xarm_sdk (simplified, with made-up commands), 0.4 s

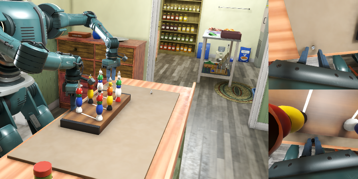R 321 -30 26, 0 0 -100, 35 -94 0, 12. L 342 366 55, 0 0 -100, -33 -94 0, 31. Base. Camera 877 -997 508, -26 91 -33, 95 29 6
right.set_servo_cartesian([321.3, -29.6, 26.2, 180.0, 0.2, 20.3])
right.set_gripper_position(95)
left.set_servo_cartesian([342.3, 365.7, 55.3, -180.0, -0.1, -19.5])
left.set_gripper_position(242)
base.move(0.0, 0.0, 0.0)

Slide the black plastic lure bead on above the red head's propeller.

right.set_servo_cartesian([312.1, -52.5, 100.6, 180.0, 0.1, 20.3])
right.set_gripper_position(3)
left.set_servo_cartesian([342.3, 365.7, 55.4, -180.0, -0.1, -19.5])
